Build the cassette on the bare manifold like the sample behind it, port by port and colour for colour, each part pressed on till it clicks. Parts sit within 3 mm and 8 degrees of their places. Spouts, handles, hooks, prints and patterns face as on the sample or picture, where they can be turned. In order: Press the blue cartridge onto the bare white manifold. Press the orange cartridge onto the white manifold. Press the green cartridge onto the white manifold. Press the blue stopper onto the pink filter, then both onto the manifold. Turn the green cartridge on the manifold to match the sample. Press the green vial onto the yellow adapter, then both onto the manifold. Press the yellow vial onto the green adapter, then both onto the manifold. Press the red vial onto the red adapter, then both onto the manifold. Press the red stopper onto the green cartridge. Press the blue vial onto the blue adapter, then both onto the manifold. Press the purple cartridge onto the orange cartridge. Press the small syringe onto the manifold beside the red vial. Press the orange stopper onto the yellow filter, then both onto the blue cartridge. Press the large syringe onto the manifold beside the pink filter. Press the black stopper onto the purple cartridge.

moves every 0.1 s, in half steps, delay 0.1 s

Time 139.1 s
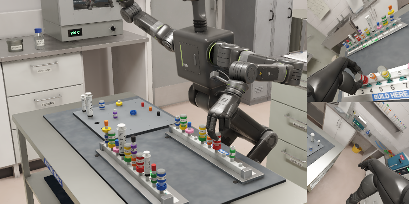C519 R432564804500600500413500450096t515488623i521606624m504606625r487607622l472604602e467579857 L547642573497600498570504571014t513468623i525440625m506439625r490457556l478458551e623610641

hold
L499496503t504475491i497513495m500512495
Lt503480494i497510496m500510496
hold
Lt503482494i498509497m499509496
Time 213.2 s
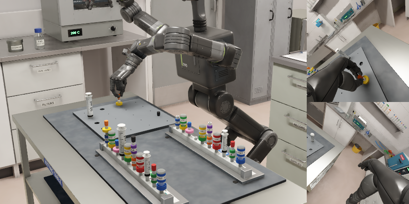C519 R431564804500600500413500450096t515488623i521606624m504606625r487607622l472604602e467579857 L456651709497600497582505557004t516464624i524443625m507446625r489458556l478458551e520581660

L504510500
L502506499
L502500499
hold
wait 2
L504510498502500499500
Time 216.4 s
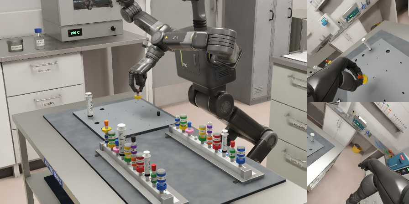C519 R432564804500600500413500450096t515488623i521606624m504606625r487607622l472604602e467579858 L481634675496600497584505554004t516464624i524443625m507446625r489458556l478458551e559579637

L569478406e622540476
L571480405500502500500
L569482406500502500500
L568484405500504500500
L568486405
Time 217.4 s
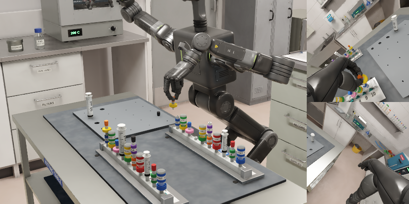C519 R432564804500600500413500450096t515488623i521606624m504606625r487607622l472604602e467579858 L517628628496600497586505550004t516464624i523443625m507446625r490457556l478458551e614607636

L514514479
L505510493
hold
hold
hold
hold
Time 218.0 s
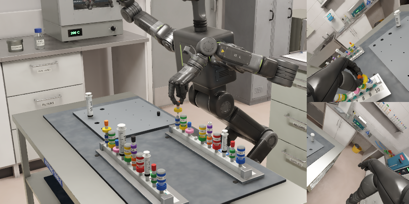C519 R432564804500600500413500450096t515488623i521606624m504606625r487607622l472604602e467579857 L519631625496600497587505550004t516464624i523443625m507446625r490457556l478458551e616609637

hold
L498498501
L496498502
hold
hold
L500500500
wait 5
L500500500501500497500
L499504498503500496500
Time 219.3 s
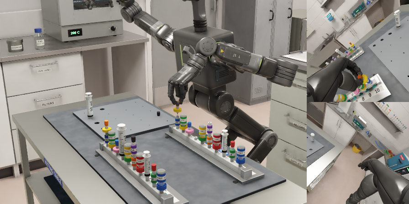C519 R432564804500600500413500450096t515488623i521606624m504606625r487607622l472604602e467579857 L518631625497600497587504550004t516464624i523443625m507446625r490457556l478458551e616609636

L497506499
L500506500
L500508500
L500510500
hold
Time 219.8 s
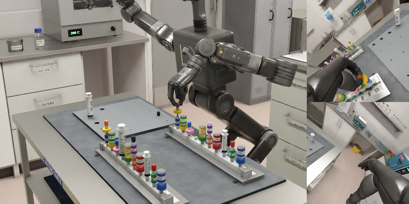C519 R432564804500600500413500450096t515488623i521606624m504606625r487607622l472604602e467579857 L518633625498600498587503550004t516464624i523443625m507446625r490457556l478458551e616609636

L501502502
hold
hold
L500498500t500483494i499508497m499511494
L500504500
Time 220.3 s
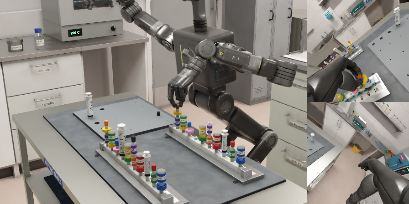C519 R432564804500600500413500450096t515488623i521606624m504606625r487607622l472604602e467579858 L518633625498600498587503550004t516464624i523443625m506446625r490457556l478458551e616609636

L502516499501500497500
L504526498
L504530498503500496500
L504532498t501482493i498508497m499508497
hold
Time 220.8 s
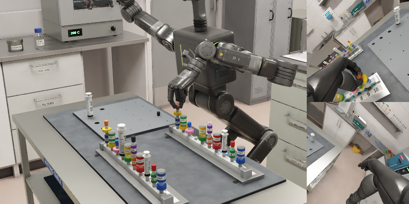C519 R432564804500600500413500450096t515488623i521606624m504606625r487607622l472604602e467579858 L518635625498600498587503550004t516464624i524444625m507447624r490457556l478458551e616609637

L503530496
hold
hold
L502512499501500497500
L500496500
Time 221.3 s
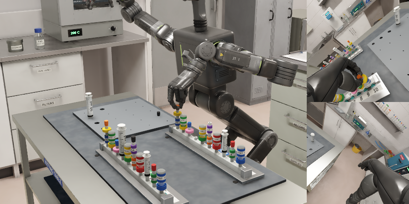C519 R432564804500600500413500450096t515488623i521606624m504606625r487607622l472604602e467579857 L518635625498600498587503549004t516463624i523443625m506447624r490457556l478458551e616609637

L500496500500500500500
hold
L501498502
hold
hold
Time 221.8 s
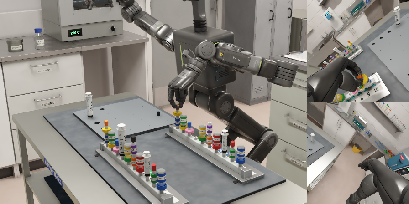C519 R432564804500600500413500450096t515488623i521606624m504606625r487607622l472604602e467579857 L518634625498600498587503549004t516463624i523443625m506446625r490457556l478458551e616609637

L500498500
L500496500
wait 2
L500498500t500491498i499504499m500505498
Lt500499500i500501500m500501500
L500500500t500501500i500499500m500499500
Lt500501500i500498500m500498500
Lt500501499i500498499m500498499
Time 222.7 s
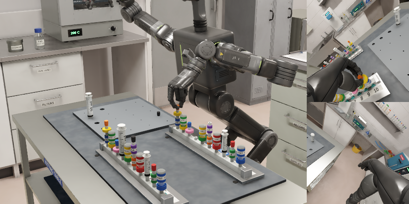C519 R432564804500600500413500450096t515488623i521606624m504606625r487607622l472604602e467579858 L518634625498600498587503549007t516466625i524441626m506445626r490457556l478458551e616609637

L501498502t500502500i500497500m500497500
L499488503t499508500i500491500m500487500r500502503l500501501
L491476505t499513500i500487500m500483499r500503504l501502505
L468470516500502500500t499517500i500484500m500480500r500502506l500501504
L444470531500504500500l500501503e445456481
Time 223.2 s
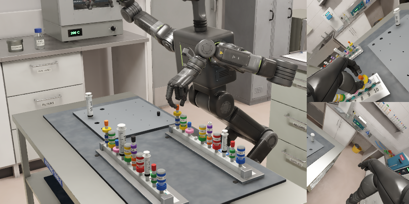C519 R432564804500600500413500450096t515488623i521606624m504606625r487607622l472604602e467579857 L517631625498600498587503549031t516476624i524430625m506430624r490460560l478460554e613607635

L420476545501506497500l500500502e428440478
L406480553t500503500i500498500r500500502e411430480
L399486556500504500500i500499500r500500502l501500502
L397486557500506500500r500500502
L399490558500506500500r500500502l500500502
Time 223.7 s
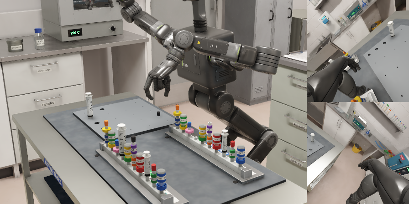C519 R432564804500600500413500450096t515488623i521606624m504606625r487607622l472604602e467579858 L495626637499600498589502546050t515486624i524421625m506420625r490460564l478460558e590591631

L399492558501506502500e394454507
L399496558501506502500l500500501e397458514
L399496556500506500500e392464522
L400498555500506500500e391472529
L399498558501506502500e392478535
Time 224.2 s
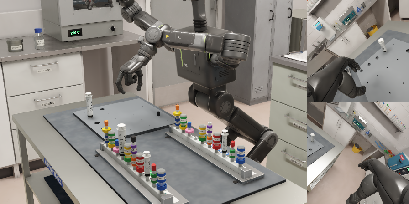C519 R432564804500600500413500450096t515488623i521606624m504606625r487607622l472604602e467579858 L468625652500600499591501541051t515486624i524421625m506420625r490460566l478460559e563581635

L399502558501506502500e395486540
L399502558500506500500e398492546
L400506555500506500500e400498551
L406508553501504502500
L420514545501504502500
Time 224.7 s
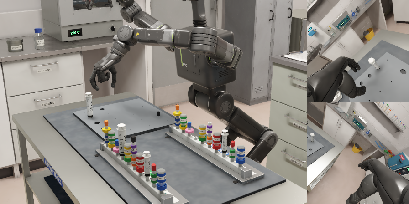C519 R431564804500600500413500450096t515488623i521606624m504606625r487607622l472604602e467579858 L442626667501600500593500536051t515486624i524421625m506420625r490460566l478460559e536579647

L436516537501504502500
L458516524
L479514511
L495508503
hold
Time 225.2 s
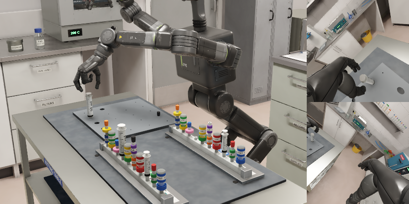C519 R431564804500600500413500450096t515488623i521606624m504606625r487607622l472604602e467579858 L429631674500600500594500534051t515486624i524421625m506420625r490460566l478460559e526582653

hold
hold
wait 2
L505496497
hold
hold
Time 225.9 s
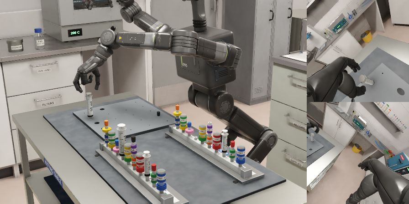C519 R431564804500600500413500450096t515488623i521606624m504606625r487607622l472604602e467579858 L429631674500600500594500534051t515486624i524421625m506420625r490460566l478460559e527582653

hold
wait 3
L502508499t500495500i500505500m500505500
L502520499
L501536497t500495500i500505500m500505500
L501544497t500496500i500505500m500505500e494516496
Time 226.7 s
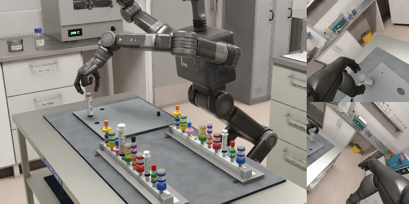C519 R432564804500600500413500450096t515488623i521606624m504606625r487607622l472604602e467579858 L429633674500600500594500534042t515482624i524425625m506424625r490460566l478460559e526583653

L501544497t500496500i500505500m500505500e493516499
L502538499t500496500i500505500m500505500e496510500
L504526498t500496500i500505500m500505500e497508499
L504516500t500496500i500505500m500505500e497508499
Lt500495500i500505500m500505500
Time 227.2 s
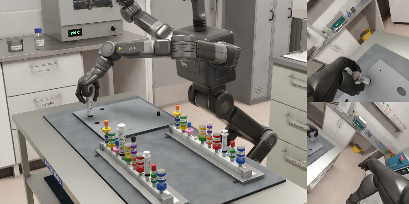C519 R432564804500600500413500450096t515488623i521606624m504606625r487607622l472604602e468579858 L429644674500600500594500534027t515476625i524434625m506433625r490460566l478460559e526587652

L502500499t500495500i500505500m500505500
Lt500495500i500505500m500505500
Lt500495500i500505500m500505500
Lt499500500i500501500m500505500
Lt500490497i499504498m500504498r500500499
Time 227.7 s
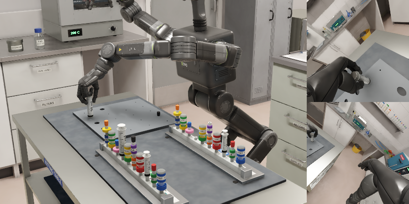C519 R432564804500600500413500450096t515488623i521606624m504606625r487607622l472604602e468579858 L429644673500600500594500534018t515472625i524439626m506439626r490460566l478460559e526587652

Lt502479493i498509497m499507496r500500497l501500498
L502492499t502478493i498509497m499508496
L503480501r500500497l501499497
L511468495t502480493i498511496m500510495r500500497
L527462482l500500498
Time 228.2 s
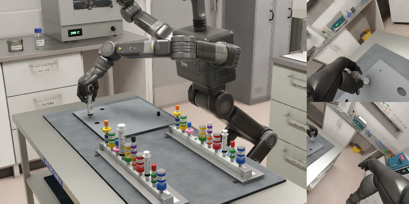C519 R431564804500600500413500450096t515488623i521606624m504606625r487607622l472604602e468579858 L429641673500600500594500534015t515469624i523440625m506439625r490460562l479460556e526586652

L548458466500498500500t502479493r500500497l500500498
L568456452500496500500l500500498
L580456441500496500500t502478492i498512496m500511495r500499497l500499498e578478455
L587458437500496500500t502476491l500499498e587482455
L589462437t502473489i498513495m499513494r500499498l500499498e587488460
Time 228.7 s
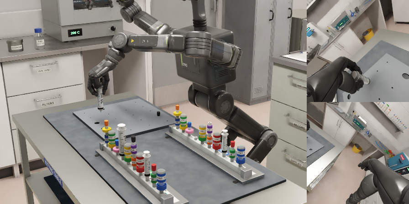C519 R432564804500600500413500450096t515488623i521606624m504606625r487607622l472604602e467579858 L445631661499600500593501537015t515469624i523440625m507439625r490459558l478459553e543581642

L589464437500496500500i498514495r500499498l500499498
L589468437
L592470437500496500500t503474490r500498499
L591472436500496500500
L591472436e590512483
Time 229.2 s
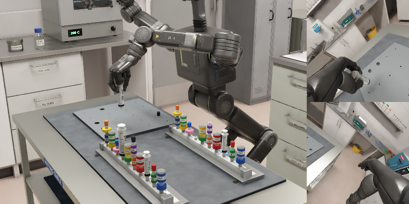C519 R432564804500600500413500450096t515488623i521606624m504606625r487607622l472604602e467579858 L468623645499600500592501540014t515468624i524440625m506439625r490457556l478458551e567583633

L591474436500496500500e588514488
L591476436
L592478435499496498500
L591480436499496498500
L591482436500496500500
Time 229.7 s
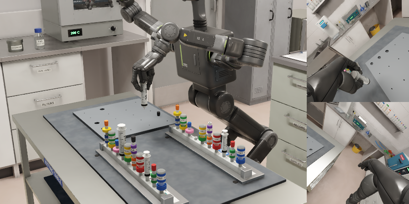C519 R432564804500600500413500450096t515488623i521606624m504606625r487607622l472604602e467579858 L491617629499600499590501543014t515468624i524440625m506439625r490457556l478458551e590590631

L592486433500496500500
L592490433
L592492435500496500500
L592498435
L591506436500496500500
